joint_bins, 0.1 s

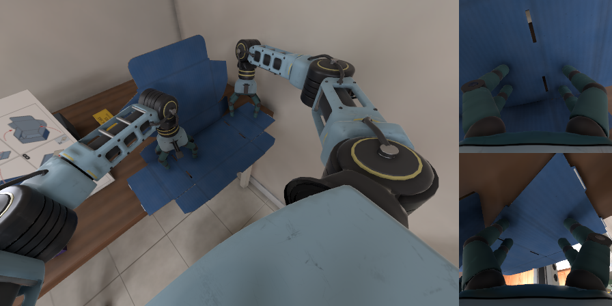R joints 76 55 -83 53 -81 97 -50, 491 -431 803, -24 23 -94, -67 -74 -1, 81, tips 18 -47 131, 19 50 130, -19 46 131, -19 -47 131. L joints 78 -13 -88 54 -103 88 145, 468 -116 797, 1 1 -100, 20 98 2, 79, tips 19 48 131, 19 -48 131, -19 -47 131, -19 48 131. Torso joints 604. Base. Head -39 55. Camera 105 -44 1294, 44 -36 -82, -63 -78 0

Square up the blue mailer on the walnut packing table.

130 134 129 138 129 130 133 157 128 132 128 128 121 128 128 122 128 128 135 128 128 129 128 129 128 128 128 183 128 128 128 128 128 128 128 128 128 128 128 128 128 128 128 128 128 128
